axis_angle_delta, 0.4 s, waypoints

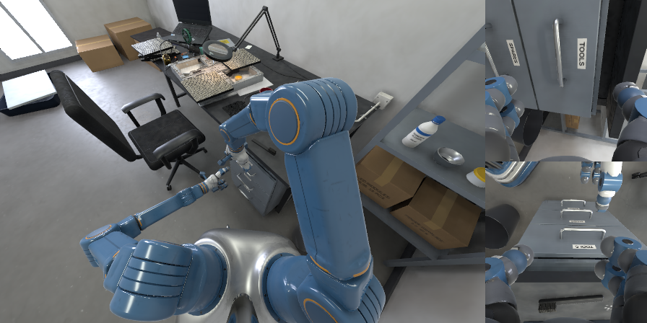R 448 61 313, 10 -5 -99, 71 70 3, 65, tips 0 -45 116, 15 43 117, -15 43 118. L 460 142 136, 68 -69 -25, 18 -17 97, 96, tips 0 60 116, 15 -58 117, -15 -58 117. Camera 52 7 901, 56 5 -83, 9 -100 0

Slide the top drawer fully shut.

done
